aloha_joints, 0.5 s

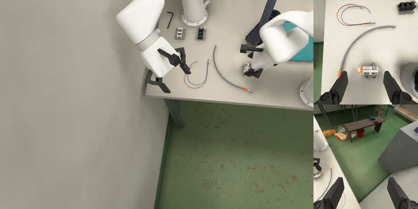R joints 25 -12 -1 125 53 53 -96, 464 -20 344, 9 74 -67, 99 -2 11, 89. L joints 50 -22 12 167 -137 -6 139, 145 65 78, 24 -44 -87, -88 -48 0, 76. Camera 700 358 1247, -13 -38 -92, -68 71 -19
[0.875, -0.378, 0.207, 2.915, -2.395, -0.097, 2.428, 0.85, 0.433, -0.216, -0.017, 2.177, 0.924, 0.920, -1.669, 1.00]

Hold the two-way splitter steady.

[1.081, -0.236, 0.094, 2.902, -2.526, 0.058, 2.622, 0.78, 0.433, -0.216, -0.017, 2.177, 0.924, 0.920, -1.669, 1.00]
